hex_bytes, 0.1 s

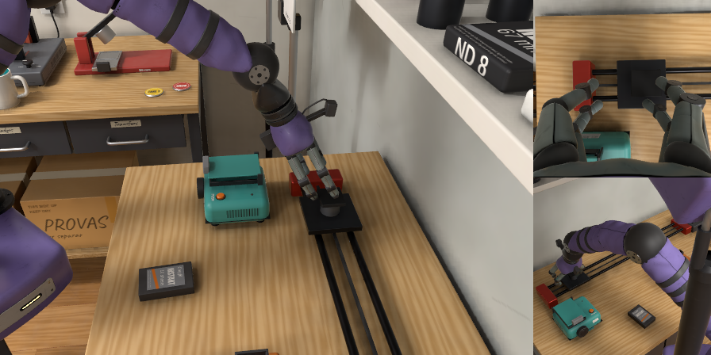R 93 528 732, 45 89 5, 12 0 -99, 80, tips 18 -40 147, 18 56 148, -18 40 147, -18 -39 147. Camera 627, 0 59 81, 100 0 0

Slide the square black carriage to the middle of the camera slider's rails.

81480F7FD8117F18026598008008008007CC7FC800800800800800800
